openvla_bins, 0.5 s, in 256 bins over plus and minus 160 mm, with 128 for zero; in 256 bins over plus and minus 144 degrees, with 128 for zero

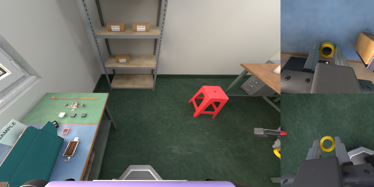R 554 230 361, 41 69 59, -25 71 -66, 35. L -742 399 467, 0 68 73, 100 3 -3, 35. Base. Head 0 47. Camera 1394, 0 -68 -73

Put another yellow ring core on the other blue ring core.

74 91 193 128 120 120 0 148 61 79 128 128 128 67 128 128 128 128 128
